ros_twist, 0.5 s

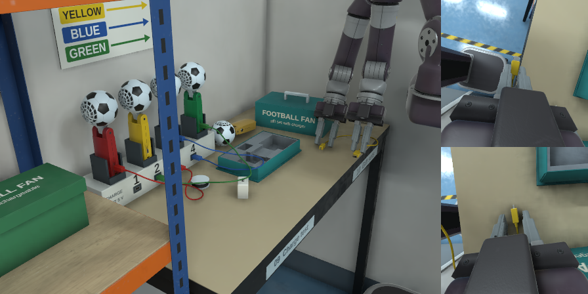R 390 8 18, -4 49 -87, 99 10 2, 32. L 253 95 63, -5 50 -86, 100 9 -1, 15. Base. Camera -77 1184 553, 55 -73 -41, -81 -59 -2

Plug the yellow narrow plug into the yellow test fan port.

right_twist: {linear: {x: 0.000, y: 0.000, z: 0.001}, angular: {x: 0.00, y: 0.00, z: 0.00}}
right_gripper: {position: 0.000}
left_twist: {linear: {x: 0.000, y: 0.000, z: 0.000}, angular: {x: 0.00, y: 0.00, z: 0.00}}
left_gripper: {position: 0.000}
cmd_vel: {linear: {x: 0.000, y: 0.000}, angular: {z: 0.000}}
